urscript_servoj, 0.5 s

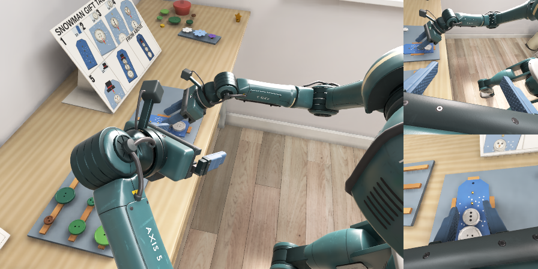R joints 22 41 -20 97 -143 51 11, 603 -311 43, 79 15 -60, 19 -98 0, 43. L joints 72 27 -45 89 -64 89 -47, 445 21 296, -29 -78 -56, -94 35 -1, 110. Torso joints 330. Base. Camera 340 415 707, 15 -71 -69, -97 -23 3
servoj([0.3884, 0.7165, -0.3404, 1.6880, -2.4977, 0.8933, 0.1900]) # right
rq_move(156) # right
servoj([1.2532, 0.4786, -0.7904, 1.5456, -1.1091, 1.5576, -0.8269]) # left
rq_move(0) # left
set_torso([0.330])
set_base([0.000, 0.000, 0.0000])

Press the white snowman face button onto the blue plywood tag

servoj([0.4829, 0.6341, -0.3623, 1.6238, -2.8427, 1.0442, 0.5534]) # right
rq_move(170) # right
set_base([0.000, 0.000, 0.0001])
